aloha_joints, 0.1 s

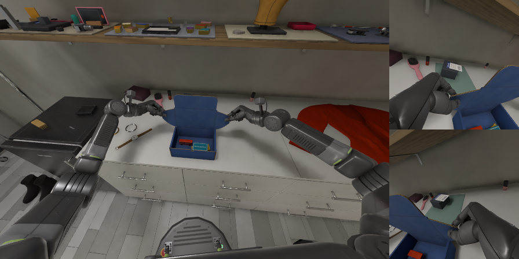R joints 46 59 -53 100 70 -29 64, 557 -211 961, 18 78 -60, 97 -22 0, 0, tips 15 37 125, 17 50 125, 7 43 73, -10 41 64, -21 39 58. L joints 46 23 -22 72 74 -61 21, 614 107 961, -11 -79 -60, -99 12 1, 0, tips 15 -39 125, 16 -54 126, 6 -44 74, -10 -40 66, -21 -39 59. Torso joints 316. Base. Head -5 46. Camera 86 -8 1406, 67 -5 -74, -8 -100 0
[0.794, 0.393, -0.391, 1.265, 1.285, -1.071, 0.374, 0.00, 0.015, -0.039, 0.125, 0.016, -0.054, 0.126, 0.006, -0.044, 0.074, -0.010, -0.040, 0.066, -0.021, -0.039, 0.059, 0.806, 1.034, -0.923, 1.739, 1.214, -0.502, 1.120, 0.00, 0.015, 0.037, 0.125, 0.017, 0.050, 0.125, 0.007, 0.043, 0.073, -0.010, 0.041, 0.064, -0.021, 0.039, 0.058, 0.316, 0.000, 0.000, 0.000, -0.080, 0.803]

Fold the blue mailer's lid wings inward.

[0.713, 0.421, -0.395, 1.428, 1.134, -0.997, 0.595, 0.00, 0.017, -0.058, 0.117, 0.019, -0.037, 0.118, 0.006, -0.044, 0.071, -0.010, -0.040, 0.063, -0.021, -0.039, 0.057, 0.708, 1.021, -0.838, 1.855, 0.838, -0.581, 1.502, 0.00, 0.017, 0.058, 0.116, 0.020, 0.034, 0.118, 0.007, 0.043, 0.070, -0.010, 0.041, 0.062, -0.021, 0.039, 0.056, 0.316, 0.000, 0.000, 0.000, -0.081, 0.803]
